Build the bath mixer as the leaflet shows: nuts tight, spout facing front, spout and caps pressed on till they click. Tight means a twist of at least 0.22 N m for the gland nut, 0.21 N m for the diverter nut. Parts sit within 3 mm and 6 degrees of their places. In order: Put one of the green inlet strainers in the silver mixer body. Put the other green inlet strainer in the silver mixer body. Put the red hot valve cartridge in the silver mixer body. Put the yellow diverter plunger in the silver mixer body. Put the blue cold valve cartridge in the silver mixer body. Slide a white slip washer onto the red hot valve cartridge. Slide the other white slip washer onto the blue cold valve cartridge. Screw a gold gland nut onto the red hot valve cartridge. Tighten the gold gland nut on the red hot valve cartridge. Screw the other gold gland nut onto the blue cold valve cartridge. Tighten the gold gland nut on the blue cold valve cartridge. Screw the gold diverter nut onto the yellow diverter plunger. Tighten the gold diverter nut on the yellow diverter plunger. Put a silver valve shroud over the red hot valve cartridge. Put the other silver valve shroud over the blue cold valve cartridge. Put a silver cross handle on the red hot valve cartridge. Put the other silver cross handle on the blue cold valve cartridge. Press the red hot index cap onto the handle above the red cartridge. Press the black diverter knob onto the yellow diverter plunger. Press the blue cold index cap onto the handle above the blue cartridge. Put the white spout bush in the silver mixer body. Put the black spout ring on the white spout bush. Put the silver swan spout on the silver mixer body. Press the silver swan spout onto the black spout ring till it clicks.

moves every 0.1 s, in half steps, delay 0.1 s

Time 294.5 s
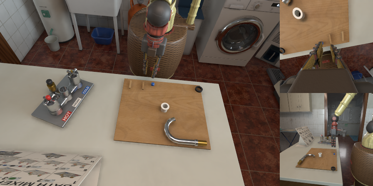C553 R523645391499600501403499523028e532495455

R515540503
R503526501
R499510503
hold
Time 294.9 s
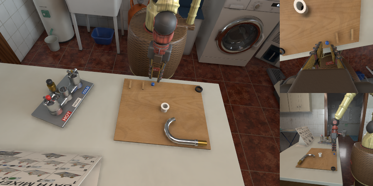C553 R528653391500600501403500523028e533498449

hold
hold
R497498499
R496498500
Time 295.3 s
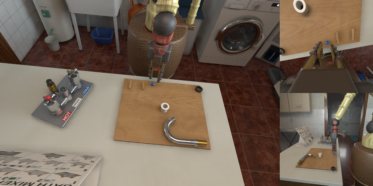C553 R528653391500600501403500523028e533498449

R496498500
R496498502
hold
hold
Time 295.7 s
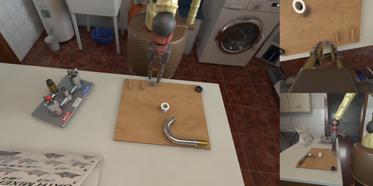C553 R527654391501600501403500523028e532498449

R496512502
R495528503
R495538503
R497540504
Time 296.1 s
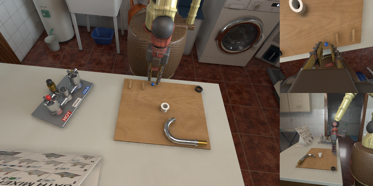C553 R527658391501600501403500523028e532499446

R499532503
R499522503
R499510503
hold
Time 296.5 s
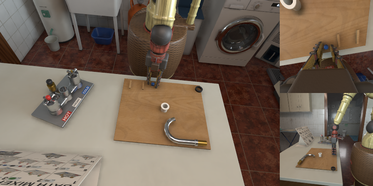C553 R527665391500600501403500523028e531503439

hold
R499496503499500498479
hold
hold
